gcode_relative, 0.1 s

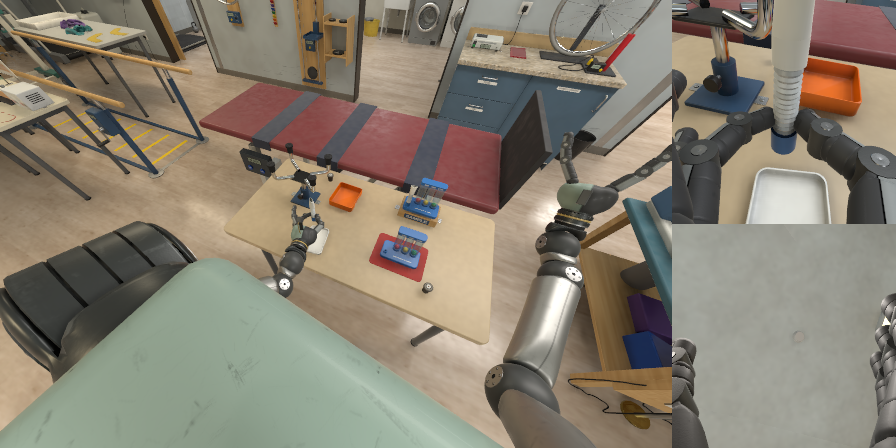R 774 -236 1309, 63 10 77, 26 91 -33, 126, tips 0 -75 145, 23 74 147, 0 74 147, -23 74 147. L 528 406 904, 92 33 -18, 34 -94 0, 10, tips 0 16 144, 23 -74 147, 0 -12 147, -23 -73 147. Base. Head 32 53. Camera 117 40 1590, 50 32 -80, 53 -85 0

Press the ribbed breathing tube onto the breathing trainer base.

T1 G91 G1 X-0.2 Y1.7 Z0.4 A-0.1 B0.0 C0.0 S126.1
T2 G91 G1 X-0.2 Y1.2 Z-0.5 A0.0 B0.0 C0.0 S0.5
M100 (base) 1.1 -5.6 0.1
